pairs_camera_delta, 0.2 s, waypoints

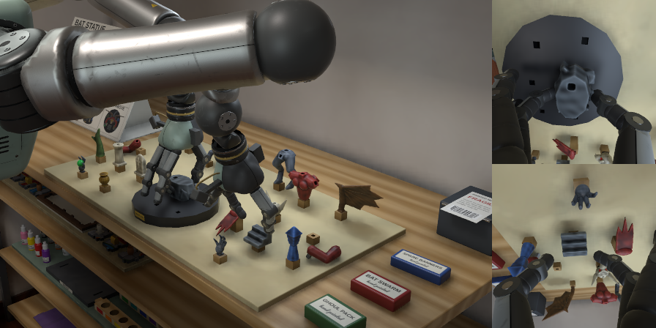R 14 98 1203, 25 78 58, -66 -30 69, 54, tips 0 -37 145, 23 102 130, 0 35 146, -23 102 130. L -133 41 1392, -2 93 38, 74 -24 62, 44, tips 0 32 144, 23 -79 145, 0 -30 146, -23 -79 145. Base. Camera 638, 0 -92 -39

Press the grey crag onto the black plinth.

R: position x=+0 y=+0 z=+0 grip=+1 thumb thumb_x=+0 thumb_y=+0 thumb_z=+0 index index_x=+0 index_y=+2 index_z=-1 middle middle_x=+0 middle_y=+0 middle_z=+0 ring ring_x=+0 ring_y=+2 ring_z=-1 | L: position x=-2 y=+7 z=+3 rotation rx=+0.0 ry=+0.0 rz=+0.1 grip=-15 thumb thumb_x=+0 thumb_y=-34 thumb_z=-14 index index_x=+0 index_y=+0 index_z=+0 middle middle_x=+0 middle_y=+50 middle_z=-27 ring ring_x=+0 ring_y=+0 ring_z=+0 | base forward=+0 left=+0 turn_left=+0.0
